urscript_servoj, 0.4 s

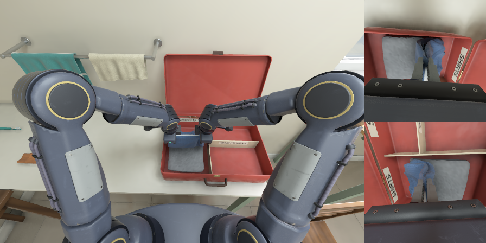R joints -12 33 9 113 -54 37 -28, 462 -98 169, 28 0 -96, -96 1 -28, 7. L joints -26 37 0 110 -47 35 -28, 462 50 169, 29 0 -96, 96 -1 29, 9. Torso joints 547. Base. Head 0 50. Camera 50 0 776, 64 0 -77, 0 -100 0
servoj([-0.2126, 0.5733, 0.1611, 1.9789, -0.9375, 0.6409, -0.4905]) # right
rq_move(239) # right
servoj([-0.4457, 0.6425, 0.0084, 1.9183, -0.8189, 0.6168, -0.4952]) # left
rq_move(234) # left
set_torso([0.547])
set_base([0.000, 0.000, 0.0000])
set_head([-0.0005, 0.8736])

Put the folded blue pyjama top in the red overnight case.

servoj([-0.2334, 0.5857, 0.1340, 2.0447, -0.9758, 0.5944, -0.4217]) # right
rq_move(244) # right
servoj([-0.4668, 0.6586, -0.0114, 1.9794, -0.8410, 0.5713, -0.4388]) # left
rq_move(244) # left
set_base([0.000, 0.000, 0.0001])
set_head([-0.0027, 0.8723])
